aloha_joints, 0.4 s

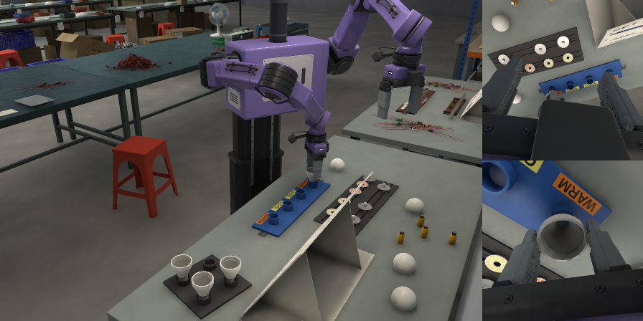R joints 98 -12 58 114 -79 -65 67, 210 80 76, 0 0 -100, -98 22 0, 55. L joints 147 -7 19 71 22 -90 48, 559 88 416, 0 0 -100, 0 -100 0, 94. Torso joints 837. Base. Camera 1333 -717 770, -82 37 -43, 41 91 -1
[2.571, -0.115, 0.334, 1.243, 0.378, -1.579, 0.831, 1.00, 1.712, -0.216, 1.009, 1.988, -1.385, -1.142, 1.165, 0.59, 0.837, 0.000, 0.000, 0.000]

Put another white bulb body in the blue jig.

[2.571, -0.115, 0.334, 1.244, 0.378, -1.579, 0.831, 1.00, 1.734, -0.206, 1.026, 2.005, -1.363, -1.149, 1.164, 0.73, 0.837, 0.000, 0.000, 0.000]
